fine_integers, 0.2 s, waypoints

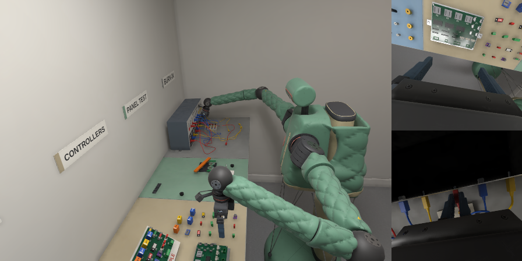R 841 -786 76, 38 0 -92, 0 -100 1, 12. L 456 698 256, 0 0 -100, 0 -100 0, 110. Base. Camera 337 1439 987, 23 -89 -40, -97 -21 -10
84112,-78626,7632,30762,43,6142,1172,45630,69798,25595,-31402,-17,26,11000,0,0,0

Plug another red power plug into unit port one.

83995,-78611,7641,30779,45,6101,2372,45659,69803,25580,-31415,-16,26,11000,-10,3,-3
